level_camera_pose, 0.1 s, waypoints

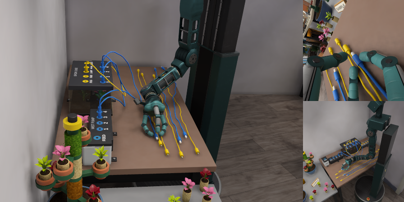R 81 725 1151, 14 53 -83, -9 85 52, 27, tips 0 -22 152, 19 11 152, -19 11 152. Base. Camera 1529, 4 45 89, 100 -8 0
R520681538514553417491585552027t500500500i500500500m500500500 B500500500

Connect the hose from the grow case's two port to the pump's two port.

R520683537513553416492585553027t500501500
